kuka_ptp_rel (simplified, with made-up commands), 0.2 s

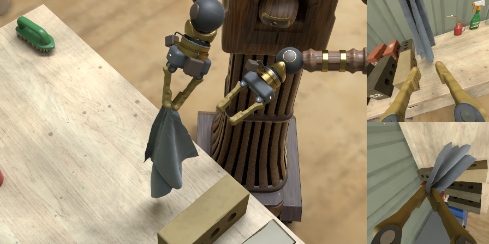R joints 155 6 13 75 -42 -55 9, 614 -288 419, 52 -33 -78, -11 89 -45, 2. L joints 94 16 81 110 -160 -43 81, 491 -150 226, 59 -73 -34, -78 -63 0, 35. Torso joints 461. Camera 1375 -229 1422, -58 -2 -82, -5 100 1

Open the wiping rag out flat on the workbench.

R: PTP_REL {A1 1.56, A2 -0.07, A3 -0.30, A4 0.75, A5 3.24, A6 -2.07, A7 5.51}
R: GRIP(0.0)
L: PTP_REL {A1 -7.14, A2 0.33, A3 4.25, A4 0.68, A5 -3.29, A6 -1.69, A7 -4.79}
